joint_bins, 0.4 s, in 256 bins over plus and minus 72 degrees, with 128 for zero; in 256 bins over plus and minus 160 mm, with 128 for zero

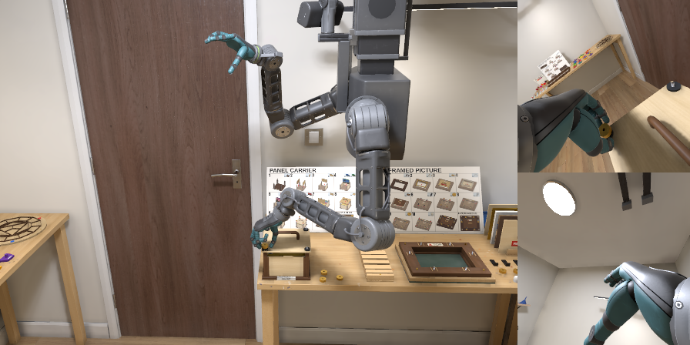R joints 61 7 -34 119 19 -56 50, 502 91 834, 53 77 -34, 48 6 88, 96, tips 15 -12 123, 21 106 124, 4 106 125, -13 107 122. L joints -6 27 -43 117 -14 -69 53, 375 103 146, 0 -1 -100, -100 0 0, 27, tips 16 -26 124, 24 -68 125, 6 -68 125, -10 -40 66. Torso joints 654. Base. Camera 210 1599 992, 11 -93 -35, -99 -11 -3

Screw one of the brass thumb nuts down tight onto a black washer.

128 128 128 128 128 128 128 255 128 128 128 128 128 128 128 128 128 128 128 128 129 98 131 112 96 88 176 46 128 125 128 128 132 128 128 131 128 128 128 128 128 128 128 128
